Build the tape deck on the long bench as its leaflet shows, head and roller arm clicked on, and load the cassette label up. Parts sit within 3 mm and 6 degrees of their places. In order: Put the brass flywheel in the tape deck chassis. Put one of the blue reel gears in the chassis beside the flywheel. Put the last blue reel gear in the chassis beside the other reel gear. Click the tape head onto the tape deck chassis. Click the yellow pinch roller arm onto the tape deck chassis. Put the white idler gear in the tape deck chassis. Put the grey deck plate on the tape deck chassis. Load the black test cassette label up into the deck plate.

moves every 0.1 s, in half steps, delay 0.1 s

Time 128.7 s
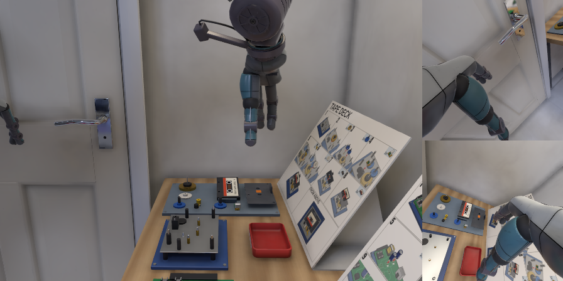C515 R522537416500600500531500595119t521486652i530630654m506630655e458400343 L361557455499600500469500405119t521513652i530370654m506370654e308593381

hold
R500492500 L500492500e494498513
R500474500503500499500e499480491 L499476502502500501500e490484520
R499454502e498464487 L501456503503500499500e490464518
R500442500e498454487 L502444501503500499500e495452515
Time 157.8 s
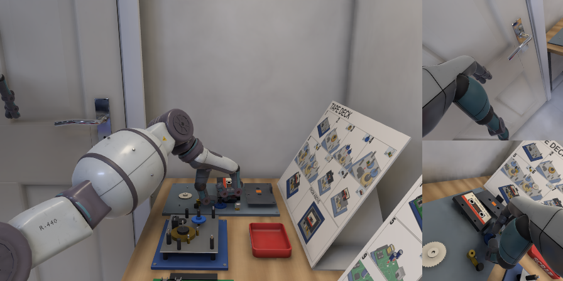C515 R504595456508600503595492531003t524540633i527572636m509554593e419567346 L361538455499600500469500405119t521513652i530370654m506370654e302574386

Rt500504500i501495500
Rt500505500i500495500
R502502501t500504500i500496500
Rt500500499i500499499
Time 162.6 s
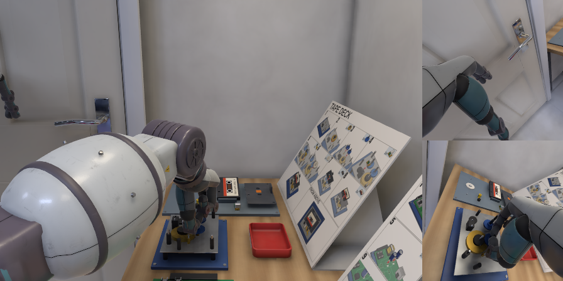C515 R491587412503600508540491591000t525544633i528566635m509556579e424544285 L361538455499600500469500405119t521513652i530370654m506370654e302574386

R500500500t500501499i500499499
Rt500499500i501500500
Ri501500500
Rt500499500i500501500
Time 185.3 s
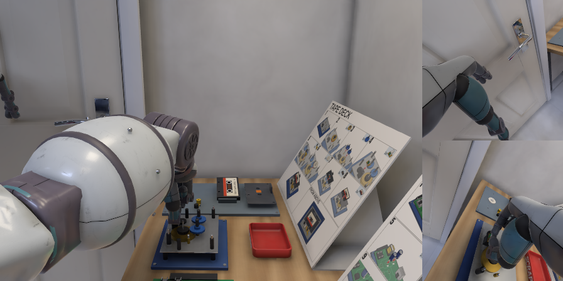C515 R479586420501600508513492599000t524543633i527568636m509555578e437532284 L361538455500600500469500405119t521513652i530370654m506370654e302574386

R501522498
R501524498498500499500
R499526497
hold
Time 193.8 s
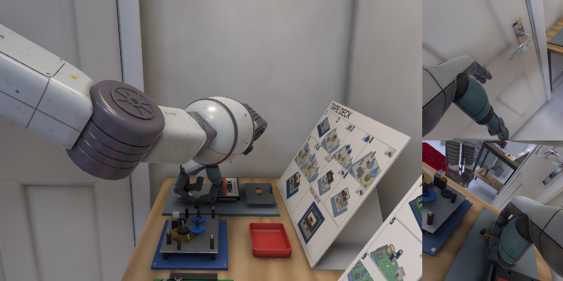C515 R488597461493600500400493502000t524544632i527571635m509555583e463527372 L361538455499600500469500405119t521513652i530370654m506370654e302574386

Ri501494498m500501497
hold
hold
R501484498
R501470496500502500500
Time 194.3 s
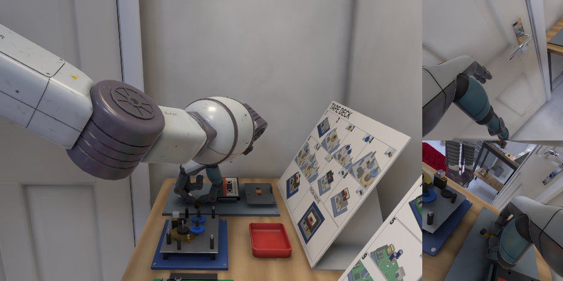C515 R488597461493600500400493502000t524544632i528571635m509556579e463527372 L361538455499600500469500405119t521513652i530370654m506370654e302574386

R499460489500516500500
R498458480500532500500e518490430
R496452467500544500500e526478397
R493446456502550501500e526470376
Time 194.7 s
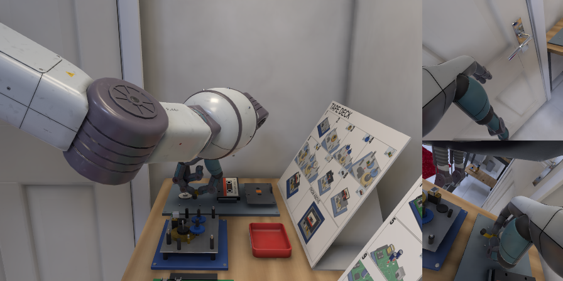C515 R487589458494600501402494518000t524544633i528571635m509556579e466525363 L361538455500600500469500405119t521513652i530370654m506370654e302574386

R491458455501554503500
R494474467503558503500
R495490475503560503500
R496496478502560501500
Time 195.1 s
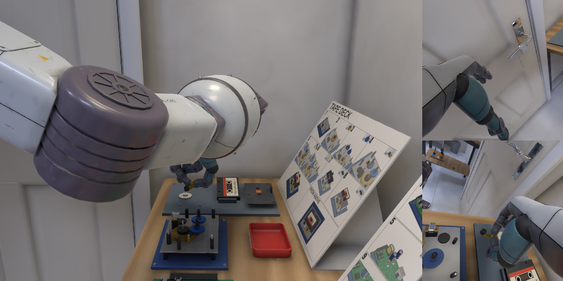C515 R485581449495600503420494560000t524544633i528571635m509556579e470518333 L361538455500600500469500405119t521513652i530370654m506370654e302574385

R495496475502556501500
R494496473504554501500e484488411
R493498469504554501500e462522415
R492500464502558501500e451534416
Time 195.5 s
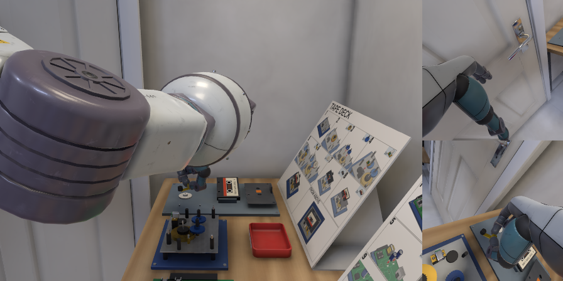C515 R484580445497600505447494584000t524544633i528571635m509556579e468515319 L361538455500600500469500405119t521513652i530370654m506370654e302574386

R493500462502560501500e455518417
R492496464503560499500e457508422
R492498466501560498500e452518431
R490500465501560498500e443536442
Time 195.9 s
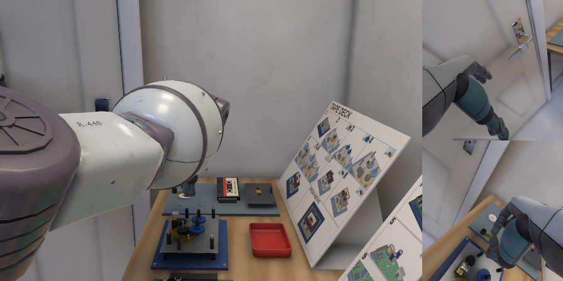C515 R483580437499600507488493599000t524544633i528571635m509556579e459519302 L361538455500600500469500405119t521513652i530370654m506370654e302574386

R490500465501560498500e429556453
R492498466501560498500
R490500465500562500500
R490502465501562498500
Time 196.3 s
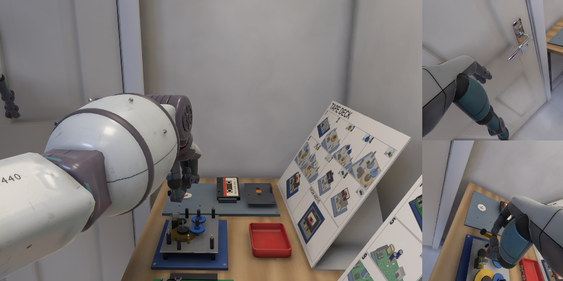C515 R481579430502600507533492594000t524544633i528571635m509556579e445530291 L361538455500600500469500405119t521513652i530370654m506370654e302574386

R490502465499560497500
R491502468499560497500
R491502468499560497500
R489504467496560499500
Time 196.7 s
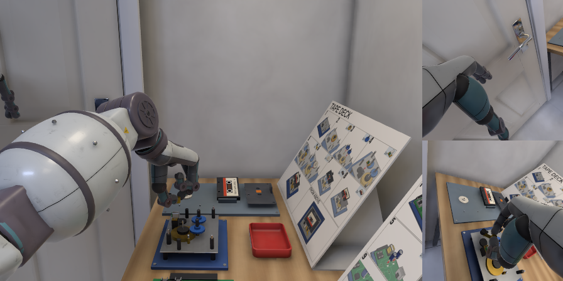C515 R479579422505600507571492570000t524544633i528571635m509556579e426547291 L361538455499600500469500405119t521513652i530370654m506370654e302574386

R489502469496562499500
R491502470496562499500
R491502470496560499500
R488502471496560499500
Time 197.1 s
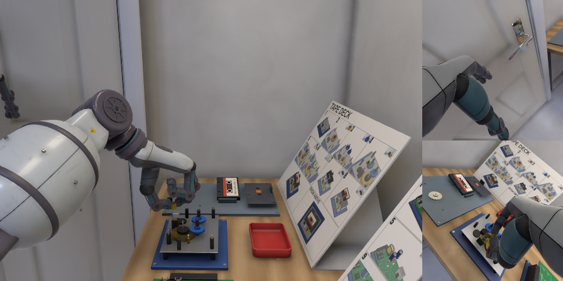C515 R478579414507600504596492526000t524544633i528571635m509556579e406563303 L361538455499600500469500405119t521513652i530370654m506370654e302574386

R489502474496560499500e457542564
R491502476496560499500e465536571
R493502481496558499500t502505499i501494497m500500499e473532573
R493502487496554499500e479526573
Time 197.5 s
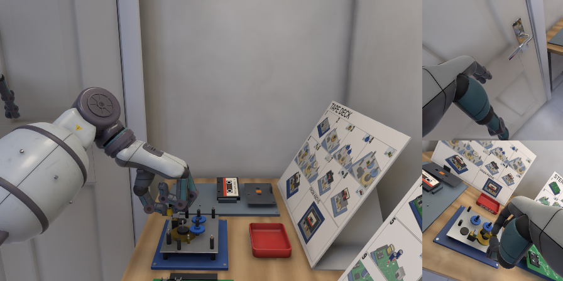C515 R476579408509600501598492482000t524544633i528571635m509556579e397571316 L361538455499600500469500405119t521513652i530370654m506370654e302574386

R493504487496544501500e486520558
R493506481497528501500
R493510481497514501500
R495510488498506499500
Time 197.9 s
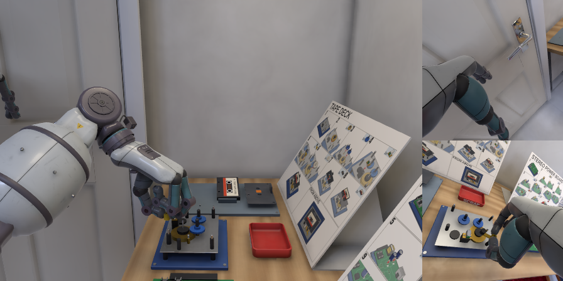C515 R475580405508600498592492461000t525543633i528571635m509556578e394573323 L361539455499600500469500405119t521513652i530370654m506370654e302574386

R497512495
R500510500
R499506502
hold
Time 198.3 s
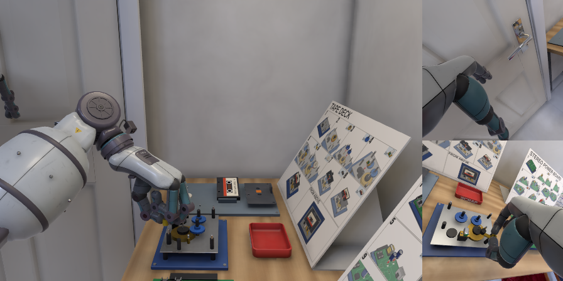C515 R475582404508600498591491460000t525543633i528571635m509556578e392574322 L361538455499600500469500405119t521513652i530370654m506370654e302574386

hold
hold
R505500497500498500500
R508500496501496498500
R505502497
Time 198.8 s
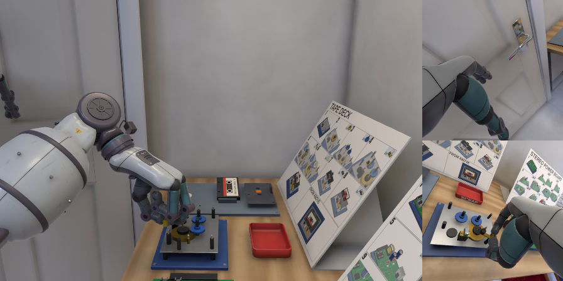C515 R476582403508600498592491461000t525543633i528571635m509556578e392574322 L361538455499600500469500405119t521513652i530370654m506370654e302574386

R503502499
R500502500
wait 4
R501502498
R501506498
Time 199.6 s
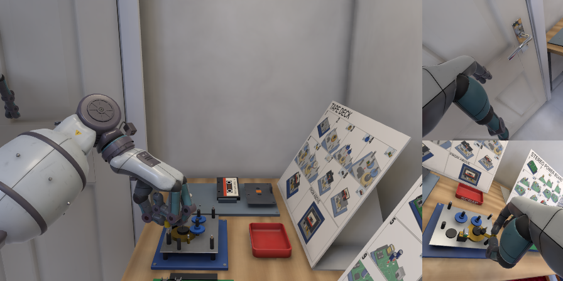C515 R476582403509600498592491461000t525543633i528571635m509556578e392573321 L361538455499600500469500405119t521513652i530370654m506370654e302574386

R501508496
R501508498
R500510500
R500512500
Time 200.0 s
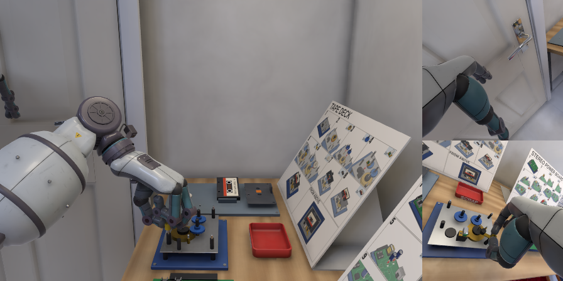C515 R476584403509600498592491461000t525543633i528571635m509556578e392573320 L361538455499600500469500405119t521513652i530370654m506370654e302574386

R500512500
hold
hold
hold
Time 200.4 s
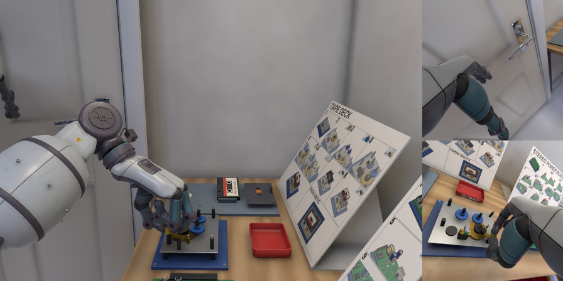C515 R476586403509600498592491461000t525543633i528571635m509556578e391574320 L361538455499600500469500405119t521513652i530370654m506370654e302574386

R500504500
R500508500
R498510499
R498510499e502498494
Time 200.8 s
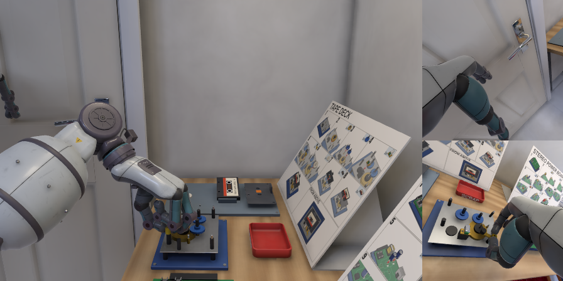C515 R476586403509600498592491461000t525543633i528571635m509556578e390574320 L361538455499600500469500405119t521513652i530370654m506370654e302574386

hold
hold
hold
R499510502
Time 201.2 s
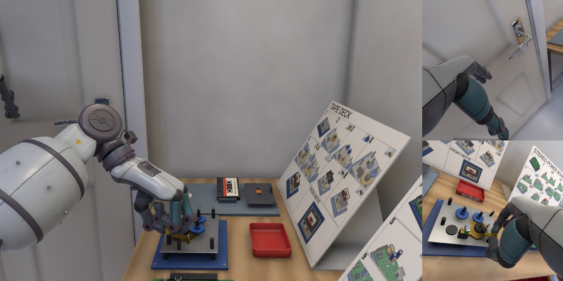C515 R476587403509600498592491461000t525544633i528571635m509556578e391573319 L361538455499600500469500405119t521513652i530370654m506370654e302574386

R500516500
R500518500t501506498
R500518500
R500514500
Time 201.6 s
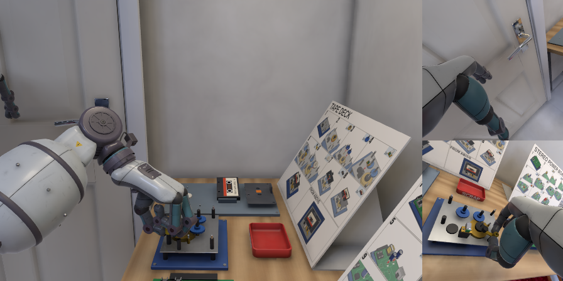C515 R476589403509600498592491461000t525544633i528571635m509556578e390573319 L361538455499600500469500405119t521513652i530370654m506370654e302574386

R500510500
hold
hold
R500502500t501504498i500496498
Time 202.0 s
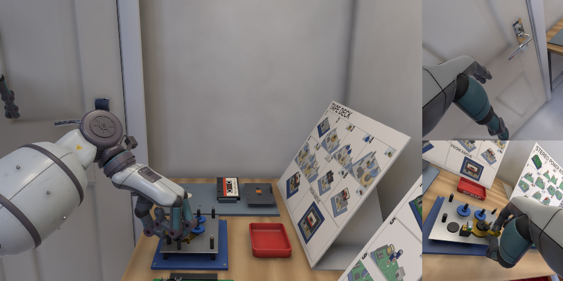C515 R476590403509600498592491461000t525544633i528571635m509556578e390573319 L361538455499600500469500405119t521513652i530370654m506370654e302574386

R500500500t500501499i500498499
R500498500t500499500i500501500
hold
Rt500499500i500501500
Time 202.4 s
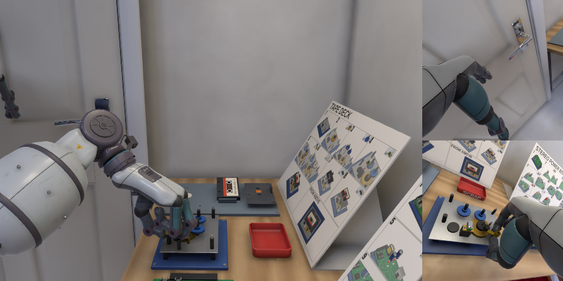C515 R476590403509600498592491461001t525543633i528572635m509556578e390573319 L361538455499600500469500405119t521513652i530370654m506370654e302574386

Rt500499500
Rt500497500i500503500
Rt501495500i500504500
Rt501497500i500504500
Rt500499500i500501500
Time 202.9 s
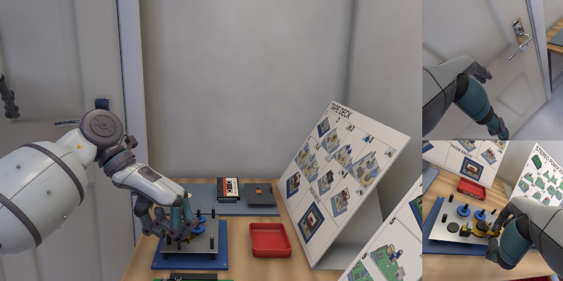C515 R476590403509600498592491461005t525540633i528575635m509556578e390574319 L361538455499600500469500405119t521513652i530370654m506370654e302574386

R501494498500494500500
R503486499499486502500
R503484497501484503500i499501500m500499505
R504484495501484503500m500499507
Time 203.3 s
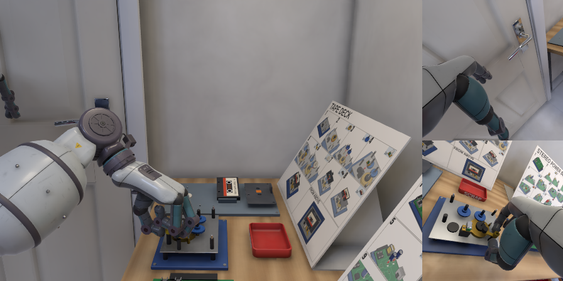C515 R477588403509600498594491467007t525539633i528576635m509556578e391572316 L361538455499600500469500405119t521513652i530370654m506370654e302574386

R503488497501486503500t499500500m500501509
R502490501501490503500i499501500m500500508
Rm500500507
R500498500
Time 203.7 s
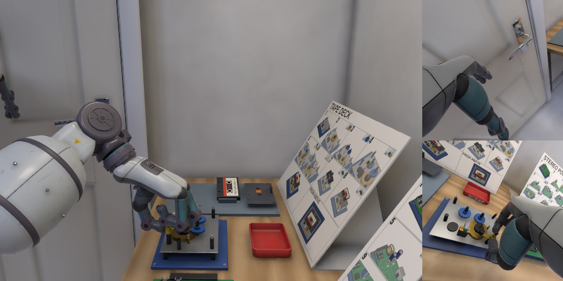C515 R477586402507600500597493476007t524539633i527577635m509555588e393571313 L361538455499600500469500405119t521513652i530370654m506370654e302574386

hold
Rm500500501
R500500500500496500500
R502500501500482500500e514486469
R504500501500470500500
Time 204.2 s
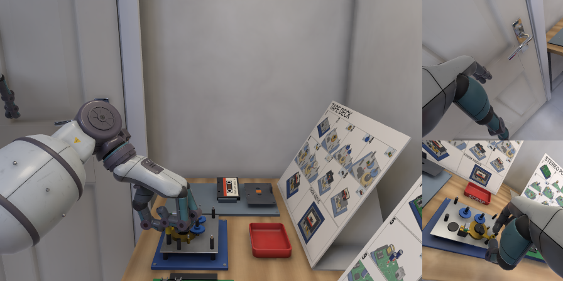C515 R477585402507600500597493477007t524539633i526578635m509555592e393571313 L361538455499600500469500405119t521513652i530370654m506370654e302574386

R503500499500476500500
hold
hold
hold
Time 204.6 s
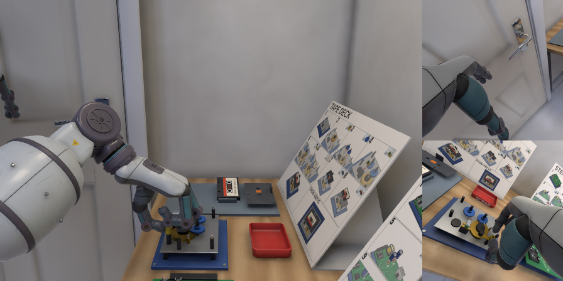C515 R477585402507600500599493492007t524539633i526578635m509555592e395568306 L361538454499600500469500405119t521513652i530370654m506370654e302574386

hold
hold
Rt500501500i500499500
Rt500505500i500496500
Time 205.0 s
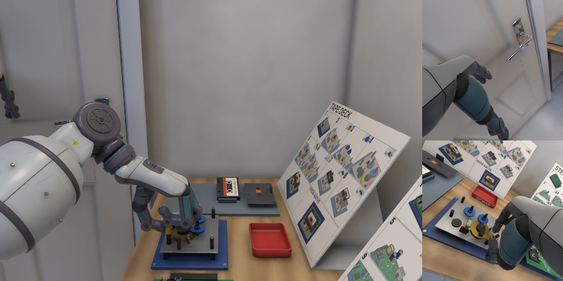C515 R477585402507600501599493492007t524539633i526578635m509555592e395568306 L361538455499600500469500405119t521513652i530370654m506370654e302574386

hold
Rt500499500i501495500
Ri500495500
hold
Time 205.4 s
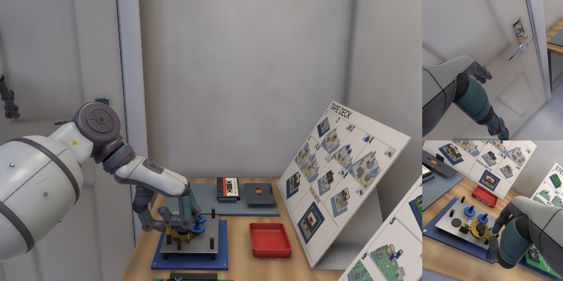C515 R477585402507600501599493492003t524541633i527574635m509555592e395568306 L361538455499600500469500405119t521513652i530370654m506370654e302574386

Ri500495500
Ri500495500
hold
Rt500504499i500500499
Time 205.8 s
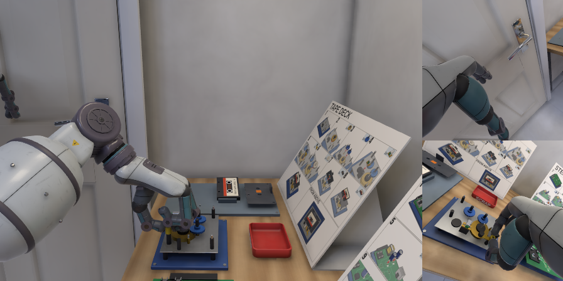C515 R477585402507600501599493492002t524539633i527568636m509555592e395568306 L361538455499600500469500405119t521513652i530370654m506370654e302574386

Rt501506498i501498497m500500497
Rt501508498i501496497m500499496
Rt501506498
Rt501506498i501495498m500500496
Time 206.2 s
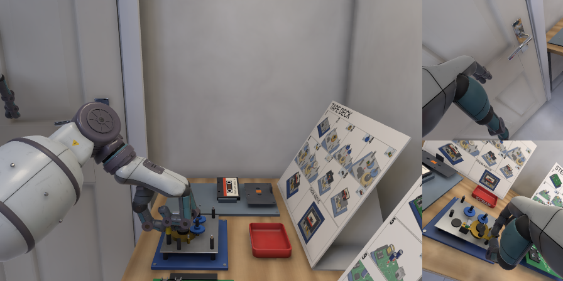C515 R477585402507600501599493492000t524541633i528568635m509555590e395568306 L361538455499600500469500405119t521513652i530370654m506370654e302574386

Rt501506498i501494498m500500496
Rm500500496
Rm500500496
R500502500
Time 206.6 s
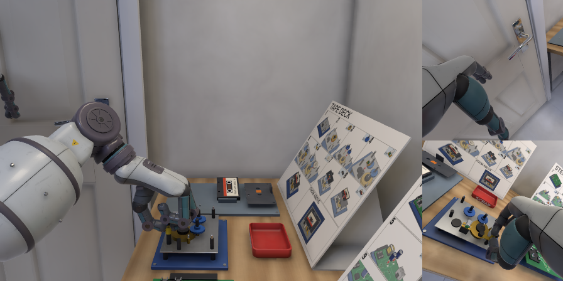C515 R477585402507600501599493492000t524541633i528568635m509554585e395568306 L361538455499600500469500405119t521513652i530370654m506370654e302574386

R500502500500508500500m500500496
R498502499500516500500
R497504501499524502500m500501497
R499504502497528501500
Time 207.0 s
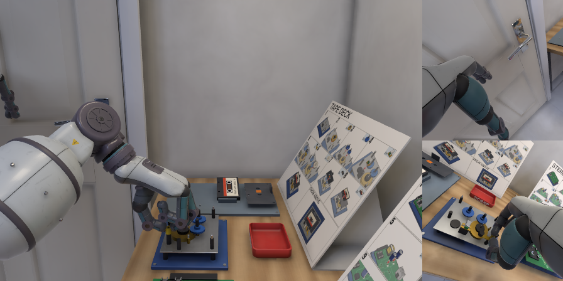C515 R477585402507600501599493486000t524541633i528567635m509554581e394569308 L361538455499600500469500405119t521513652i530370654m506370654e302574386

R499504502498530499500
R497504501498528499500e495514542
R497506501498524499500
R499506502498520499500
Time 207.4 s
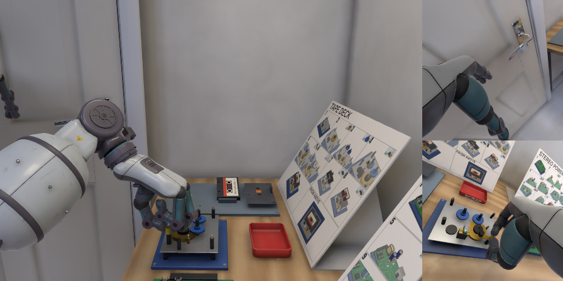C515 R477585402507600499594493466000t524541633i528568635m509555579e392573318 L361538455499600500469500405119t521513652i530370654m506370654e302574386

R499504502500514500500
R499506502499508502500
R500508500497504501500
R500510500
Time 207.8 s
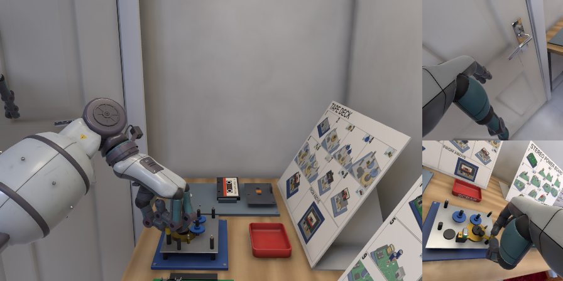C515 R477585402506600499589494456000t524542633i528568635m509555579e391574323 L361538455499600500469500405119t521513652i530370654m506370654e302574386

R500512500
R500512500500500500500
hold
hold
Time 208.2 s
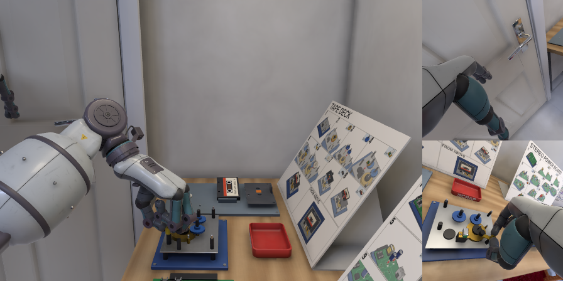C515 R477586402507600498589493455000t524542632i528568635m509555579e391574323 L361538455500600500469500405119t521513652i530370654m506370654e302574386

R502516501t502507498
R500520500t502508498i501493497
R500520500t502508497i501492496
R502514501m500501499
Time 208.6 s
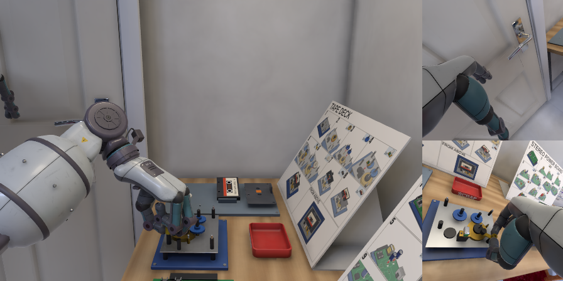C515 R477588402506600498589494455000t524542633i528568635m509555579e390574323 L361538455499600500469500405119t521513652i530370654m506370654e302574386

R500512500t502508497
R500512500
hold
hold
